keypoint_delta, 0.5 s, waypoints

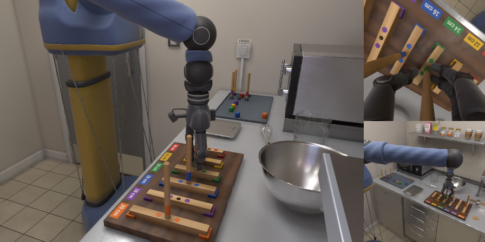R 48 413 713, 1 100 -3, -15 3 99, 27, tips 0 -25 177, 15 24 178, -15 24 178. Base. Camera 498, 0 38 93, 100 0 0

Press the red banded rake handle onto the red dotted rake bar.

R500392503498500504500500495t500501500i500501500m500500500
